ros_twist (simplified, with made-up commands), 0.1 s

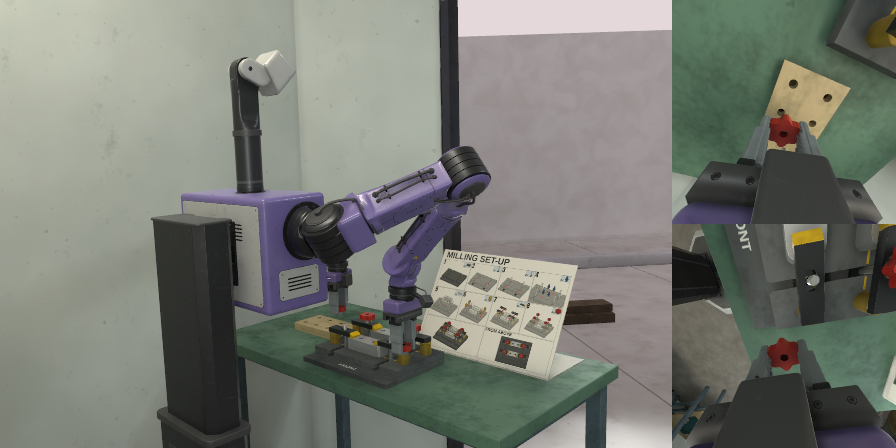R 349 -186 99, 0 0 -100, 100 3 0, 38. L 545 256 76, 0 0 -100, -98 -19 0, 38. Base. Camera -784 -1189 613, 67 73 -13, 73 -68 -4

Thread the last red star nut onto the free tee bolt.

right_twist: {linear: {x: 0.023, y: 0.041, z: 0.034}, angular: {x: 0.03, y: 0.06, z: 1.30}}
right_gripper: {position: 0.000}
left_twist: {linear: {x: -0.077, y: -0.105, z: 0.033}, angular: {x: -0.03, y: -0.04, z: 1.30}}
left_gripper: {position: 0.028}
cmd_vel: {linear: {x: 0.000, y: 0.000}, angular: {z: 0.00}}
